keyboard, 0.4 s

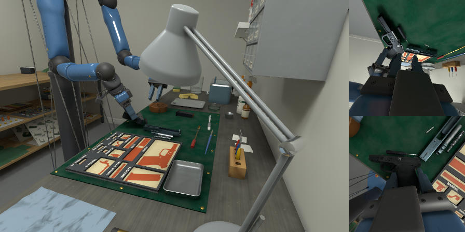R -185 306 839, 40 89 24, 49 1 -87, 55. L -91 250 945, -16 76 -63, 97 1 -25, 30. Base. Camera 374, 2 34 94, 100 -5 0

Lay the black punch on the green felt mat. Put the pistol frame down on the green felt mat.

R> a8 f22 s4 x10
